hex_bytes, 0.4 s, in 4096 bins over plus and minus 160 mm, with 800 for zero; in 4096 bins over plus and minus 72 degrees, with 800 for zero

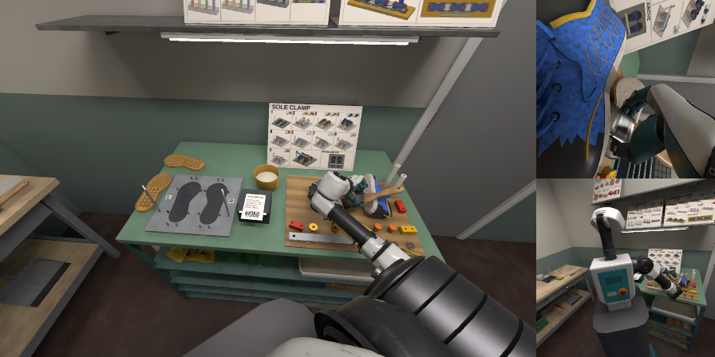R 350 591 477, 68 71 -19, 28 -1 96, 45, tips 16 16 124, 24 76 125, 7 76 125, -10 43 56, -22 41 51. Base. Head -30 45. Camera 670, 0 71 70, 100 0 0

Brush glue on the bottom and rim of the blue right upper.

7B76F383D800800800AE9800800800800800800800800800800800800800800800800800800800800
